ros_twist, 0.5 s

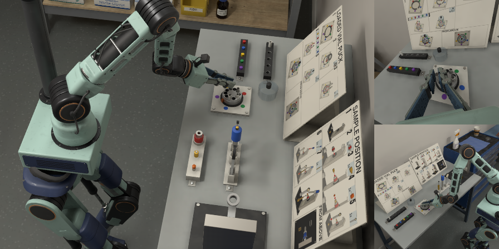R 471 359 75, 78 32 -54, 38 -92 0, 11. Base. Camera 492 -1057 1536, -7 63 -77, 99 13 2

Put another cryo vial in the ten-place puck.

twist: {linear: {x: 0.000, y: 0.000, z: -0.024}, angular: {x: 0.00, y: 0.00, z: 0.00}}
gripper: {position: 0.000}
cmd_vel: {linear: {x: 0.000, y: 0.000}, angular: {z: 0.000}}
